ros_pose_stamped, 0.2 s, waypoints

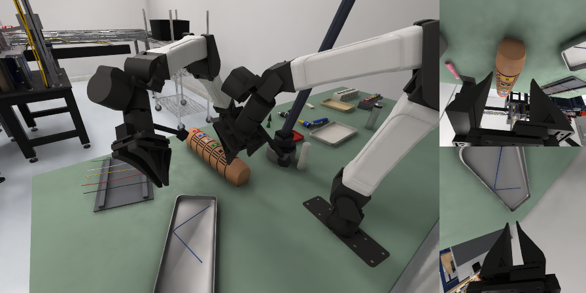R 438 100 132, 11 71 -69, -69 55 47, 15. L 208 50 94, 11 -47 -87, 99 16 3, 75. Camera 496 465 446, -40 -75 -53, -89 46 2
right_pose: {position: {x: 0.4379, y: 0.0996, z: 0.1320}, orientation: {x: -0.325, y: 0.860, z: 0.343, w: 0.192}}
right_gripper: {position: 0.0149}
left_pose: {position: {x: 0.2085, y: 0.0499, z: 0.0939}, orientation: {x: 0.629, y: 0.736, z: -0.150, w: 0.200}}
left_gripper: {position: 0.0750}

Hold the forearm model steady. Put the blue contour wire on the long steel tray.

right_pose: {position: {x: 0.4377, y: 0.0924, z: 0.1339}, orientation: {x: -0.317, y: 0.872, z: 0.318, w: 0.196}}
right_gripper: {position: 0.0527}
left_pose: {position: {x: 0.2066, y: 0.0620, z: 0.1195}, orientation: {x: 0.629, y: 0.736, z: -0.149, w: 0.201}}
